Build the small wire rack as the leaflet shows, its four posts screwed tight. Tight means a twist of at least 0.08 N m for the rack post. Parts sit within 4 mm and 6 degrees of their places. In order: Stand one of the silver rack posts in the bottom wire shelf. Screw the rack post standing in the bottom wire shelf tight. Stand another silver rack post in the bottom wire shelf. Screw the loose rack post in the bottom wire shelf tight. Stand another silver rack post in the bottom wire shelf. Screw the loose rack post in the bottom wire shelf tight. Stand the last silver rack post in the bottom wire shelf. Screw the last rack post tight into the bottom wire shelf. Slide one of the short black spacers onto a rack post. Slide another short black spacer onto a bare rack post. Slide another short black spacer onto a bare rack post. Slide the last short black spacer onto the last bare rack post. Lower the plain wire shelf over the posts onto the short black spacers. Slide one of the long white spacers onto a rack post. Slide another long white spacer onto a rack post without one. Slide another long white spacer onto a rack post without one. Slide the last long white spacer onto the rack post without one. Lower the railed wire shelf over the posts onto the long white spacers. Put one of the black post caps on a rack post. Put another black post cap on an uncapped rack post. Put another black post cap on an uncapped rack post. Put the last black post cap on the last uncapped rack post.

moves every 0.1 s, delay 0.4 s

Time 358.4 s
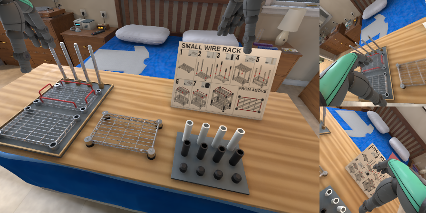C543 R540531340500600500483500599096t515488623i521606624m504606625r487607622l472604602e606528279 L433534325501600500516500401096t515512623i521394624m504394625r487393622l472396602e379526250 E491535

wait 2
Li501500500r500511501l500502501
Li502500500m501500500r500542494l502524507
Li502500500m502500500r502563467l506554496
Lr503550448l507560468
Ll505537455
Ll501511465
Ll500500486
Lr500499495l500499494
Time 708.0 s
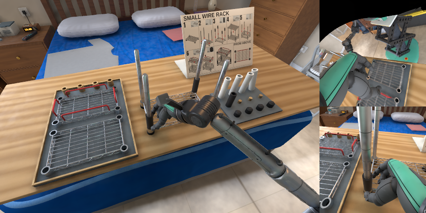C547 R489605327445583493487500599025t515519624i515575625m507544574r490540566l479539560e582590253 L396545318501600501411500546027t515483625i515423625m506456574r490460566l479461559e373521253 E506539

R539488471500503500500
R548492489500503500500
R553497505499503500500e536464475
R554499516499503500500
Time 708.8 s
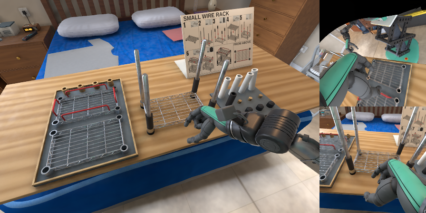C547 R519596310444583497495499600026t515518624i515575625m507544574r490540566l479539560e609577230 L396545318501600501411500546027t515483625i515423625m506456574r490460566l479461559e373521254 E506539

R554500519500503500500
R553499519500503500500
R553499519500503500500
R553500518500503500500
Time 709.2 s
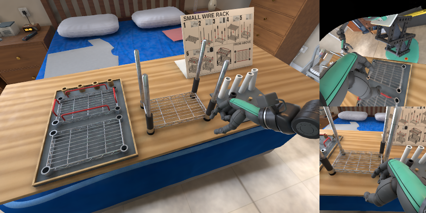C547 R540596317444583499499500600026t515518624i515575625m507544574r490540566l479539560e617563224 L396545318501600501411500546027t515483625i515423625m506456574r490460566l479461559e373521254 E506539

R552502520500503500500
R547505525500504499500
R540509532500504499500
R525517540500504500500
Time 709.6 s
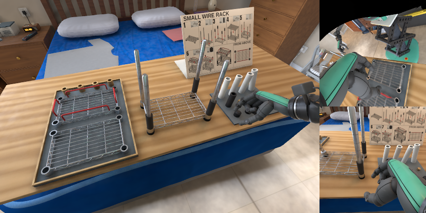C547 R562596325444583502503500600026t515518624i515575625m507544574r490540566l479539560e621555221 L396545318501600501411500546027t515483625i515423625m506456574r490460566l479461559e373521253 E506539

R510523545500504500500
R495525544
R489522538500503499500
R488517529
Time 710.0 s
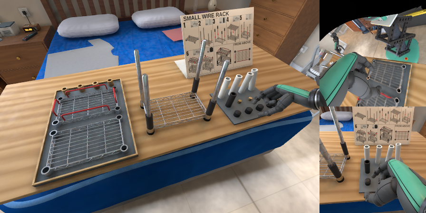C547 R581598336444583504507500600026t515518624i515575625m507544574r490540566l479539560e618560226 L396545318501600501411500546027t515483625i515423625m506456574r490460566l479461559e373521254 E506539

R491512520
R495506510501501499500
hold
R500500500
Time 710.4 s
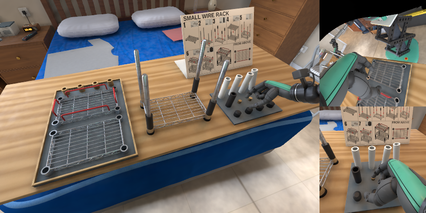C547 R582607353444582506511500599026t515518624i515575625m507544574r490540566l479539560e609571241 L396545318501600501411500546027t515483625i515423625m506456574r490460566l479461559e373521253 E506539

hold
R499500500t500501500i500499500
R493501501t500505499i500495499m500500499r500500499l500500499
R487504502t500502500i500498500m499500500r499500500l500501500
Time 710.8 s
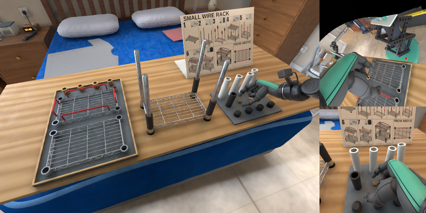C547 R580610358445583507512500599026t515518624i515575625m507544574r490540566l479539560e606573246 L396545318501600501411500546027t515483625i515423625m506456574r490460566l479461559e373521253 E506539

R481506503t500504500i500496500m500500499r500500499l500500499
R478507503t500499500i500501500m500500501r500501500l500500501
R480506502t500499500i500501500
R485504502
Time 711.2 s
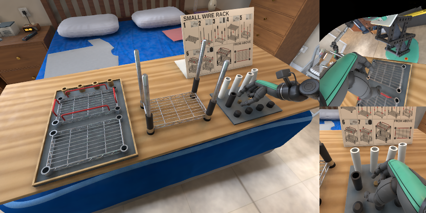C547 R579610358445583507512500599022t515521624i515572625m507544574r490540566l479539559e605573246 L396545318501600501411500546027t515483625i515423625m506456574r490460566l479461559e373521254 E506539

R492502501
hold
hold
Rt500502500i500498500
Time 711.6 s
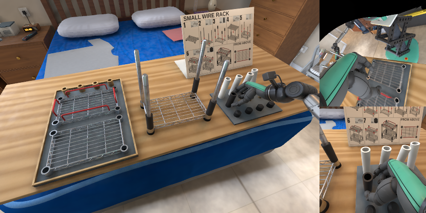C547 R571613359445583507512500599022t515521624i515573625m506544575r490541566l479539560e603575247 L396545318501600501411500546027t515483625i515423625m506456574r490460566l479461559e373521253 E506539

Rt500504500i500496500
Ri500496500
Rt500504500i500496500
Rt500503500i500496500
Rt500503500i500496500
Rt500503500i500495500
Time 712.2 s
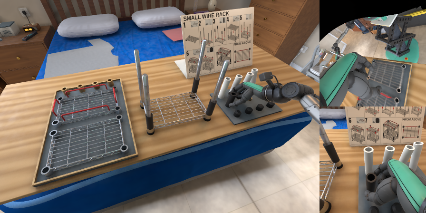C547 R569613360445583507512500599020t515523624i515571625m506544575r490541566l479539560e602576248 L396545318501600501411500546027t515483625i515423625m506456574r490460566l479461559e373521253 E506539

Rt500499500i500495500
Ri500495500
Rt500502500i500498500m500500499
Rt500508499i500496499m500500498r500500499l500500498
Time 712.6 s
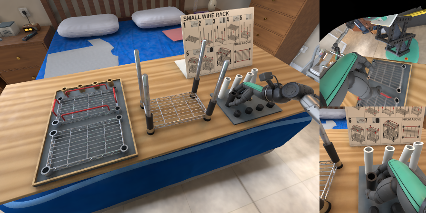C547 R569613360445583507512500599014t515526624i515567625m506544575r490541566l479539560e603576248 L396545318501600501411500546027t515483625i515423625m506456574r490460566l479461559e373521254 E506539

Rt501510498i501495498m500500497r500500497l501500497
Rt500510498i501493498m500500497
Ri501492498m500500497r500500497l501501497
Rm500500497r500500497
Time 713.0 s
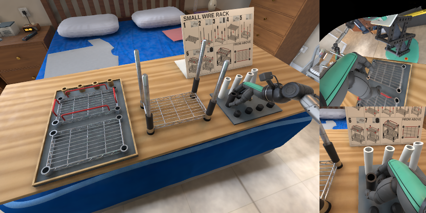C547 R569613360445583507513500599013t515525624i515562626m506544575r490541566l479539560e603576248 L396545318501600501411500546027t515483625i515423625m506456574r490460566l479461559e373521253 E506539

Rt500508498m500500497l500500498
Rm500500497r500500497l500500498
R500498500
R500490500m500500497r500501498l500501498
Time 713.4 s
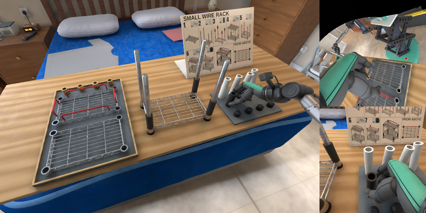C547 R569613360445583507512500599010t515528624i515563626m507544571r490541562l479540556e603576248 L396545318501600501411500546027t515483625i515423625m506456574r490460566l479461559e373521254 E506539

R500479500
R496466500
R491456500m500500499r499501499e508486504
R486449500e507484507
R483448500
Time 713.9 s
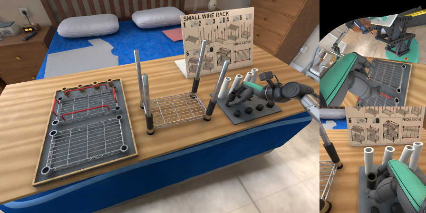C547 R569612360445583507512500599010t515528624i515563626m507544567r490541559l479540553e603575248 L396545318501600501411500546027t515483625i515423625m506456574r490460566l479461559e373521253 E506539

R482447500
R481446500
R481446500
R481446500500500501500
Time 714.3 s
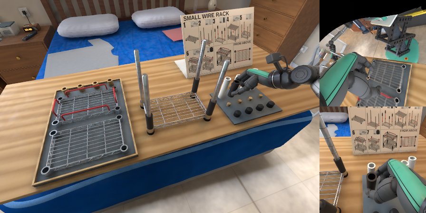C547 R566596360445583508513499599010t515528624i515563626m507544565r490542558l479541553e605570249 L396545318501600501411500546027t515483625i515423625m506456574r490460566l479461559e373521253 E506539

R480447500
R478448500
R471452500
R464458500
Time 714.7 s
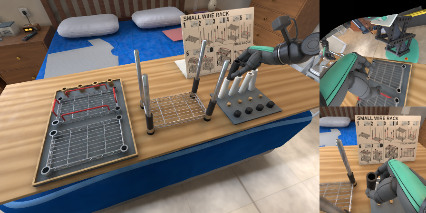C547 R559575360445583508513499599010t515528624i515563626m507544565r490542558l479541553e605565255 L396545318501600501411500546027t515483625i515423625m506456574r490460566l479461559e373521254 E506539

R455468500t502508499
R450478500e480488524
R446487500e478491522
R445493500e475493521
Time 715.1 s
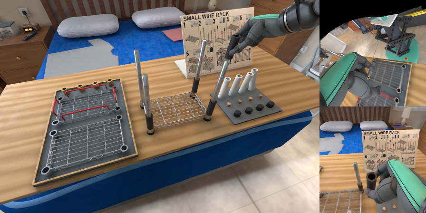C547 R550554360445583508513500599010t515528624i515563626m507544565r490542558l479541553e602558264 L396545318501600501411500546027t515483625i515423625m506456574r490460566l479461559e373521254 E506539

R443496500
R443496500
R444496500
R445496500
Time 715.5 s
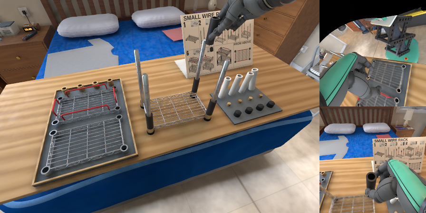C547 R530544360445583507513500599011t516528625i515563626m507544565r490542558l479541553e594553274 L396545318501600501411500546027t515483625i515423625m506456574r490460566l479461559e373521253 E506539

R448497500
R454497500
R465497500
R476499499
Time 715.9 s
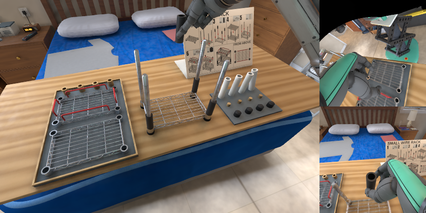C547 R507542360445583507513500599011t516528625i515563626m507544565r490542558l479541553e581551282 L396545318501600501411500546027t515483625i515423625m506456574r490460566l479461559e373521254 E506539

R488499499t499508498
hold
hold
hold
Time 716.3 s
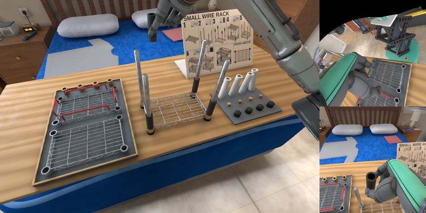C547 R489541360445583507513500599011t516528625i515563626m507544565r490542558l479541553e569549287 L396546318501600501411500546027t515483625i515423625m506456574r490460566l479461559e373521253 E506539

R493504501e497498501
R484509501e492499502
R478514501
R477517501
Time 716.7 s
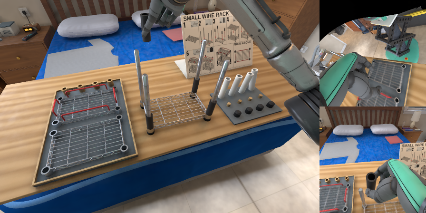C547 R485541360445583508513500599010t515528625i515563626m507544565r490542558l479541553e566548288 L396545318501600501411500546027t515483625i515423625m506456574r490460566l479461559e373521253 E506539

R485518501
R494516500t502508498
R500514500
R501512500
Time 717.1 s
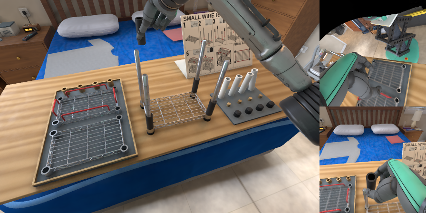C547 R480545360445583507513500599010t515528625i515563626m507544565r490542558l479541553e564548288 L396546318501600501411500546027t515483625i515423625m506456574r490460566l479461559e373521254 E506539

R500507500
hold
R500500499
hold
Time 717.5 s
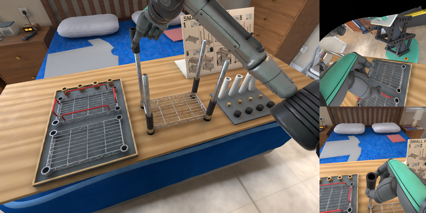C547 R476551361445583508513500599010t516528625i515563626m507544565r490542558l479541553e562552288 L396545318501600501411500546027t515483625i515423625m506456574r490460566l479461559e373521253 E506539

R501501500
R501509500
R500520500
R500532499
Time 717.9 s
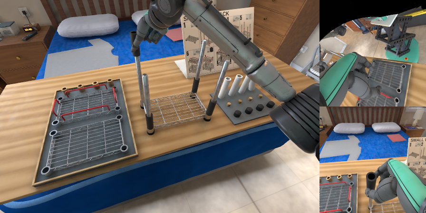C547 R476553361444583508513500599010t516528625i515563626m507544565r490542558l479541553e562553288 L396545318501600501411500546027t515483625i515423625m506456574r490460566l479461559e373521253 E506539

R500539499e506518493
R501544500e507519492
R500545500
R500546499
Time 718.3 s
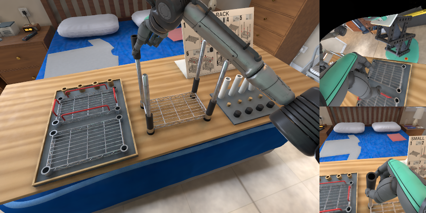C547 R476557361445583508513500599010t516528625i515563626m507544565r490542558l479541553e563555287 L396545318501600501411500546027t515483625i515423625m506456574r490460566l479461559e373521254 E506539

R500545499
R501545500
R501545500e501515491
R501545500t499508498
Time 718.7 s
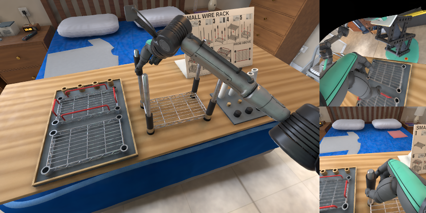C547 R476574361444583508513500599010t516528625i515563626m507544565r490542558l479541553e565563284 L396545318501600501411500546027t515483625i515423625m506456574r490460566l479461559e373521253 E506539

R500542499
R500533499
R500523500t500506499i501494499
R501512500500500499500t500502500i500498500
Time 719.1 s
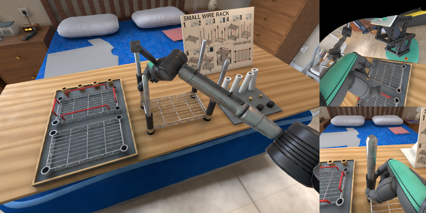C547 R476593361444583507513500599010t516528625i515563626m507544565r490542558l479541553e565570279 L396545318501600501411500546027t515483625i515423625m506456574r490460566l479461559e373521253 E506539

Rt501499500i500500499
Rt500499500i500501500
Rt500498500i500502500
R500500500t500497500i500502500
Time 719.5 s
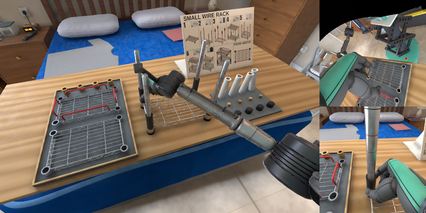C547 R476607361444583508513500599011t515528625i515563626m507544565r490542558l478541553e565575276 L396546318501600501411500546027t515483625i515423625m506456574r490460566l479461559e373521253 E506539

Rt500495500i500506500m500500502r500500501l500500501
Ri500506500m500501504r500498503l500499504
Rt500498500m500500504r500497504
Rm499500506r500498504l500500503
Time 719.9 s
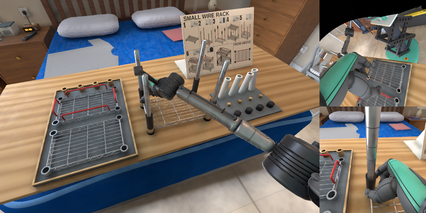C547 R476608361445583507513500599013t516526625i515565626m507544565r490542558l478541553e564576276 L396546318501600501411500546027t515483625i515423625m506456574r490460566l479461559e373521253 E506539

Rl500500502
Rm500500502r500500502
Rm500500502r500500502l500500501
Rl501500501
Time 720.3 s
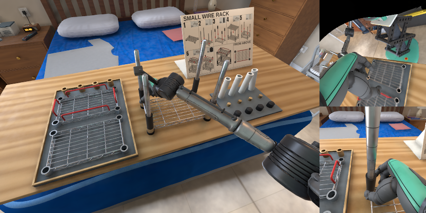C547 R476608361445583507513500599021t516522625i515571626m507544568r490540561l478540556e564576276 L396545318501600501411500546027t515483625i515423625m506456574r490460566l479461559e373521254 E506539

Rr500501502
Rm500500501
Rl500499501
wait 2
L501500501
L503500502500499501500
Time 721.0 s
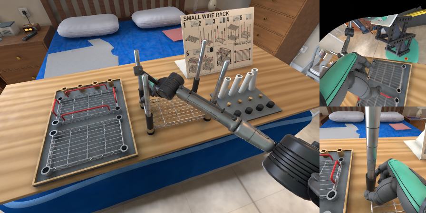C547 R476608361445583507513500599021t516522625i515572626m506544574r490540566l479539559e564576276 L396545318501600501411500546027t515483625i515423625m506456574r490460566l479461559e373521253 E506539

L504500503500499502500
L505501504499498503500e501503505
L507501506499498503500e502504506
L508502507499497504500e503501508
L510502508500497504500e503501508
L511504509500497504500e503503509
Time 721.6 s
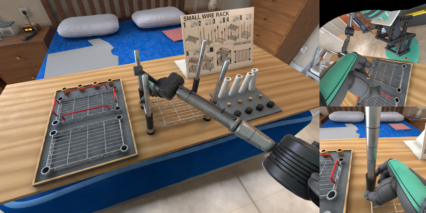C547 R476608361445583507513500599021t516522625i515572626m506544574r490540566l478539559e564576276 L397546318500600501411499545027t515483625i515423625m506456574r490460566l479461559e373520254 E506539

L513505510499496504500e504504512
L515506511499496504500e504506512
L517507511500495503500e504508512
Re500501500 L518508511500495503500e505510512
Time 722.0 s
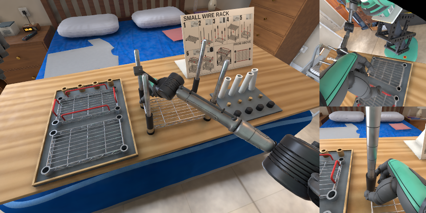C547 R476608360445583507513500599021t516522625i515572626m506544574r490540566l478539559e564576276 L400546321494600500409495542027t515483625i515423625m506456574r490460566l479461559e374521257 E506539

Re500502499 L518510511499494502500e505513513
L519510512499494501500e506514512
Re501497501 L520512511499493500500e505516512
L520514511499492500500e506520511
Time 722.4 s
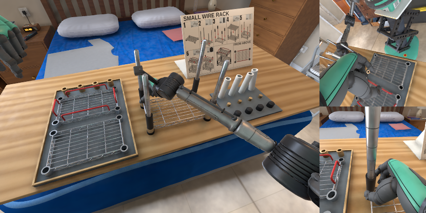C547 R476608361445583508513500599021t516522625i515572626m506544574r490540566l478539559e564576276 L405549326489599498408491537027t515483625i515423625m506456574r490460566l479461559e376523262 E506539

L519515510499490499500e505521509
L518516509499489497500e504523506
L515517508498488496500e504526504
L513518507497487496500e505528503
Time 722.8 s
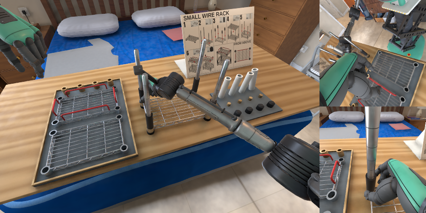C547 R476608360445583507513500599021t516522625i515572626m506544574r490540566l478539559e564576276 L413553330488599495405490529027t515483625i515423625m506456574r490460566l479461559e378529267 E506539

L510519506497486495500e504528501
L507519505497485494500e503529497
L503520505496484494500e503530494
L499520503495482494500e503530492
